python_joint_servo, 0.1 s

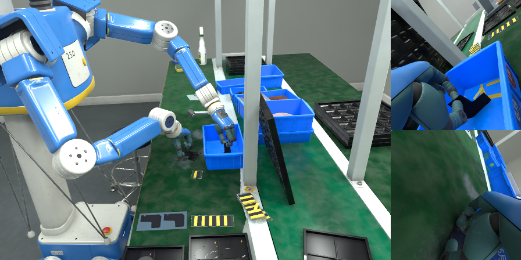R joints 22 29 -47 102 -145 55 162, 484 -14 691, 19 -7 -98, 38 93 1, 15, tips 17 25 105, 18 67 106, 6 43 71. L joints 73 30 -104 68 55 3 35, 644 -49 740, 18 -27 -95, -52 79 -32, 0, tips 18 -40 106, 20 -51 108, 7 -45 63. Torso joints 571. Base. Camera 606 -1076 1345, -7 89 -46, 100 5 -5
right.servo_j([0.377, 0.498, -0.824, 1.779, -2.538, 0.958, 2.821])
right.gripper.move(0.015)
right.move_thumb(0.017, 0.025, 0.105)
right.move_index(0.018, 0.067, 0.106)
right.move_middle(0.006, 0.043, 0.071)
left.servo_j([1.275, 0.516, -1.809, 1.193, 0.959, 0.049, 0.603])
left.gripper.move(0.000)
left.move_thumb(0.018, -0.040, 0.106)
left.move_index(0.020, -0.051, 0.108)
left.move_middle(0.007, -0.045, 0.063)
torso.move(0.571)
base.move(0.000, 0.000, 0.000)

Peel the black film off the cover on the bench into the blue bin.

right.servo_j([0.379, 0.500, -0.829, 1.770, -2.532, 0.955, 2.809])
right.gripper.move(0.000)
right.move_thumb(0.018, 0.034, 0.103)
right.move_index(0.019, 0.059, 0.104)
right.move_middle(0.006, 0.043, 0.068)
left.servo_j([1.341, 0.480, -1.940, 1.170, 0.996, 0.064, 0.675])
left.move_thumb(0.019, -0.045, 0.104)
left.move_index(0.020, -0.046, 0.105)
